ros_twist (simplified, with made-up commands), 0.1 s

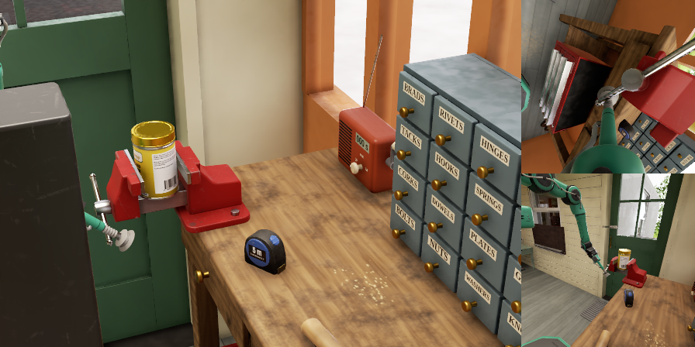R 480 -257 859, -1 -73 -69, 50 -60 62, 40. Camera -845 -48 1706, 83 -30 -47, -35 -94 -2

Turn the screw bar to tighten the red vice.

twist: {linear: {x: 0.082, y: -0.005, z: -0.127}, angular: {x: -0.06, y: -0.15, z: 0.12}}
gripper: {position: 0.040}
